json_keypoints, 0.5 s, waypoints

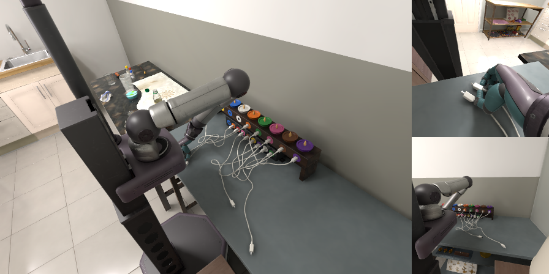R 185 116 -3, -28 -41 -87, -82 58 -1, 2, tips 17 33 106, 18 58 108, 7 44 74, -10 41 66, -21 39 60. Base. Camera -40 -634 801, 35 67 -65, 82 -55 -13
{"arm": {"points": [219.2, 165.3, 101.3, 194.4, 109.7, -2.7, 176.0, 122.6, -2.8], "thumb": [17.1, 33.3, 106.1], "index": [18.3, 58.0, 107.9], "middle": [6.7, 43.7, 73.6], "ring": [-9.7, 40.6, 66.0], "little": [-21.0, 39.3, 59.6]}, "base": [0.0, 0.0, 0.000]}

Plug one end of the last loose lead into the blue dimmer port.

{"arm": {"points": [219.0, 164.7, 100.5, 192.9, 109.9, -3.6, 176.6, 121.5, -3.6], "thumb": [21.1, 58.3, 90.1], "index": [24.3, 35.0, 90.9], "middle": [6.8, 43.7, 68.3], "ring": [-9.7, 40.5, 60.8], "little": [-20.0, 39.4, 54.7]}}
